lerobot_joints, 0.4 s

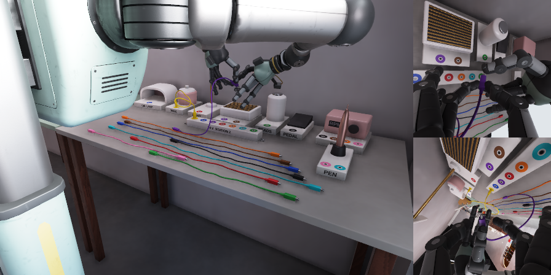R joints 88 43 -97 76 -36 47 -76, 648 -89 982, 0 88 -48, -77 -31 -56, 39, tips 0 -29 145, 23 102 130, 0 28 147, -23 102 129. L joints 114 17 -118 93 -35 7 -94, 637 -68 989, 33 -47 -82, -3 -87 49, 4, tips 0 12 144, 23 -77 145, 0 -10 146, -23 -78 145. Torso joints 690. Base. Camera -255 -529 1180, 77 50 -39, 54 -84 -1
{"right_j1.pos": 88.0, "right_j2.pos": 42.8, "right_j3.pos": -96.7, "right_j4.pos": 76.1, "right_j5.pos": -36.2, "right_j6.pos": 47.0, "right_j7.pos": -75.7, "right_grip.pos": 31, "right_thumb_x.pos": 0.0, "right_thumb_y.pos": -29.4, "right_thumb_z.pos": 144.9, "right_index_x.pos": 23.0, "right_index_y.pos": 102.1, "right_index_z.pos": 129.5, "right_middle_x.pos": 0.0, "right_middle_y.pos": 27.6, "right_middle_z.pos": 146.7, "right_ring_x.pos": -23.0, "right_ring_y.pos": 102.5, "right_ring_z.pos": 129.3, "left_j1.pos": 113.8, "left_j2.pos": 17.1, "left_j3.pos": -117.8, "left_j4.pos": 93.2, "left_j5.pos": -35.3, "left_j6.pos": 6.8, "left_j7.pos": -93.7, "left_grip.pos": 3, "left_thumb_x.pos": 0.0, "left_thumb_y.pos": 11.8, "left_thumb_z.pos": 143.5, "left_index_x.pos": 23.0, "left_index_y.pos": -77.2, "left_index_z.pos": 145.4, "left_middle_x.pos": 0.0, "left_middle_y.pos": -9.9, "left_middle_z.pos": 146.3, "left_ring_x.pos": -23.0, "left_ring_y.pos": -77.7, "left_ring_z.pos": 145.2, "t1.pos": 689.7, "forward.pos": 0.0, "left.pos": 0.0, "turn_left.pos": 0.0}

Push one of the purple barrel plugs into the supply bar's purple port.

{"right_j1.pos": 91.4, "right_j2.pos": 44.4, "right_j3.pos": -98.2, "right_j4.pos": 73.6, "right_j5.pos": -38.9, "right_j6.pos": 51.7, "right_j7.pos": -77.4, "right_grip.pos": 31, "right_thumb_x.pos": 0.0, "right_thumb_y.pos": -29.0, "right_thumb_z.pos": 144.8, "right_index_x.pos": 23.0, "right_index_y.pos": 102.7, "right_index_z.pos": 129.0, "right_middle_x.pos": 0.0, "right_middle_y.pos": 27.4, "right_middle_z.pos": 146.7, "right_ring_x.pos": -23.0, "right_ring_y.pos": 101.8, "right_ring_z.pos": 129.5, "left_j1.pos": 113.5, "left_j2.pos": 21.4, "left_j3.pos": -116.6, "left_j4.pos": 94.5, "left_j5.pos": -38.3, "left_j6.pos": 10.2, "left_j7.pos": -87.6, "left_grip.pos": 0, "left_thumb_x.pos": 0.0, "left_thumb_y.pos": -25.8, "left_thumb_z.pos": 116.3, "left_index_x.pos": 23.0, "left_index_y.pos": -77.1, "left_index_z.pos": 145.5, "left_middle_x.pos": 0.0, "left_middle_y.pos": 43.0, "left_middle_z.pos": 94.4, "left_ring_x.pos": -23.0, "left_ring_y.pos": -77.4, "left_ring_z.pos": 145.4, "t1.pos": 689.7, "forward.pos": 0.1, "left.pos": -0.1, "turn_left.pos": 0.0}
